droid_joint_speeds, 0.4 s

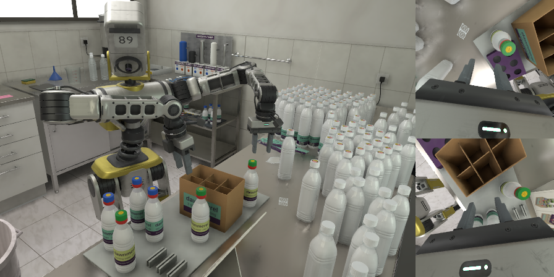R joints 110 23 -100 103 -72 72 -12, 407 -2 224, 4 21 -98, 100 -1 4, 44. L joints 124 58 -122 99 -73 85 5, 444 319 218, 0 0 -100, -50 -87 0, 44. Torso joints 454. Base. Camera 1136 -494 687, -72 58 -38, 62 79 3

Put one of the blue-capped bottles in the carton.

[0.00, 0.62, -0.06, 0.39, -0.17, -0.18, 0.43, 0.60, -0.01, 0.00, 0.00, 0.00, 0.00, -0.01, 0.00, 0.60, 0.003, 0.000, 0.000, 0.000]
